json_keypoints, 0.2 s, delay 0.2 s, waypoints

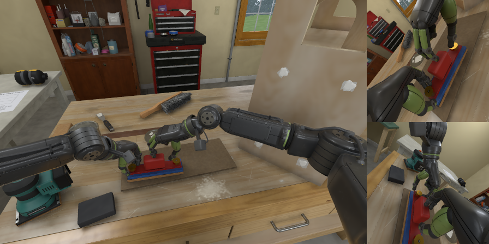R 532 -36 101, 9 23 -97, 31 92 24, 41, tips 15 19 125, 24 74 125, 6 75 125, -10 40 66, -22 39 60. L 535 74 62, -1 0 -100, -84 54 1, 33, tips 16 -23 124, 23 -71 126, 6 -71 125, -10 -40 65, -21 -39 59. Base. Head -12 36. Camera 107 -18 547, 79 -17 -59, -21 -98 0
{"right": {"points": [521.3, -63.7, 217.4, 522.2, -64.3, 93.6, 541.2, -8.6, 108.4], "thumb": [14.9, 19.0, 124.6], "index": [23.7, 74.3, 124.9], "middle": [6.0, 75.0, 124.8], "ring": [-9.9, 40.4, 66.2], "little": [-21.6, 38.8, 59.7]}, "left": {"points": [535.7, 73.6, 181.9, 512.5, 88.0, 62.2, 556.7, 59.6, 61.7], "thumb": [15.7, -23.1, 123.9], "index": [23.5, -70.6, 125.7], "middle": [6.1, -70.6, 124.9], "ring": [-9.8, -40.1, 65.4], "little": [-21.3, -38.8, 59.0]}, "base": [0.0, 0.0, 0.000], "head": [-0.209, 0.630]}

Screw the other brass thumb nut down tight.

{"right": {"points": [521.7, -63.1, 208.4, 520.1, -65.9, 84.7, 539.8, -9.9, 98.2], "thumb": [15.1, 18.9, 124.6], "index": [23.7, 74.5, 125.2], "middle": [5.5, 75.9, 127.3], "ring": [-10.0, 40.1, 65.5], "little": [-21.3, 38.8, 59.8]}, "left": {"points": [536.2, 71.7, 181.0, 508.4, 72.1, 61.3, 561.2, 72.0, 60.7], "thumb": [16.2, -22.7, 123.9], "index": [23.5, -69.6, 125.2], "middle": [6.1, -70.5, 124.9], "ring": [-9.9, -40.2, 65.6], "little": [-21.1, -38.8, 59.1]}, "base": [0.2, 0.2, 0.000]}
